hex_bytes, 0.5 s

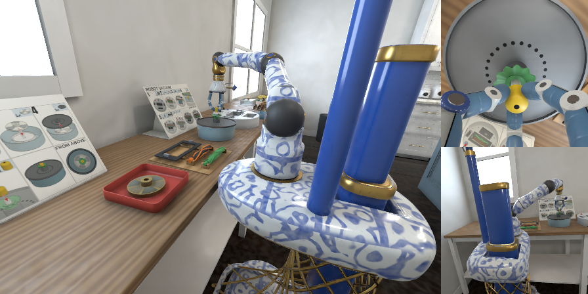R -10 199 1107, -1 100 0, -39 -1 -92, 17, tips 0 -14 146, 15 8 146, -16 9 146. Base. Camera 360, 1 36 93, 100 -4 0

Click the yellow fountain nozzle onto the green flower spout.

8018048C67F57DE801FC2800800800800800800800800800800800800
